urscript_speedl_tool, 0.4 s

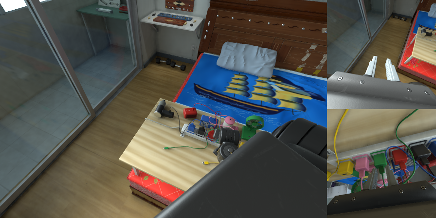R 328 746 470, 25 81 53, -91 0 42, 24. L -568 453 162, -2 62 78, 97 19 -13, 25. Base. Head -35 48. Camera 1601, 0 74 67, 100 0 0

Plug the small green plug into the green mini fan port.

speedl(in_tool([-0.018, -0.001, -0.093, 0.00, 0.00, 0.00]), a=5) # right
rq_move(198) # right
speedl(in_tool([0.000, 0.000, 0.000, 0.00, 0.00, 0.00]), a=5) # left
rq_move(196) # left
set_base([0.000, 0.000, 0.000])
set_head([0.00, 0.00])
